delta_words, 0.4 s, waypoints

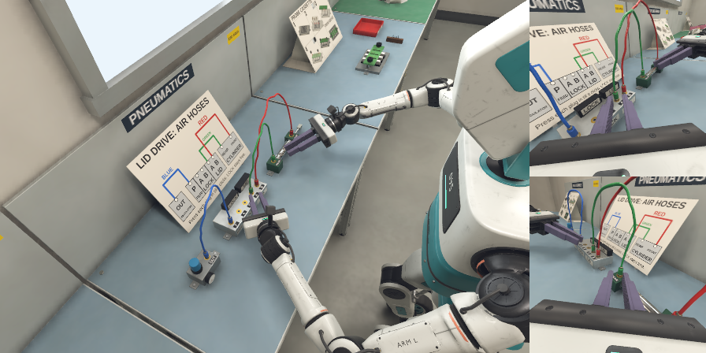R 37 848 879, -89 33 -32, -34 0 94, 22. L -83 847 658, -24 31 92, 97 1 25, 22. Base. Camera 932, -5 75 66, 100 7 0

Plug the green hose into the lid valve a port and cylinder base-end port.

R right 68 up 36 near 16 tipaway 0 open 48 L right 52 up 35 near 48 cw 1 open 40 B500500500
